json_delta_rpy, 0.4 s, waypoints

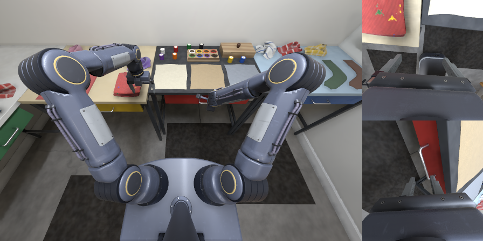R 541 -198 776, 53 -12 -84, 81 -23 54, 40. L 537 219 903, 0 0 -100, 0 -100 0, 110. Base. Head 0 60. Camera 26 0 1427, 51 0 -86, 0 -100 0

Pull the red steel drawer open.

{"right": {"position": {"x": 19.4, "y": -1.4, "z": -20.7}, "rotation": {"roll": -1.9, "pitch": -4.8, "yaw": 10.7}, "grip": 0.31}, "left": {"position": {"x": -0.2, "y": -0.1, "z": 0.2}}, "base": {"forward": 0.2, "left": 0.1, "turn_left": 0.0}}
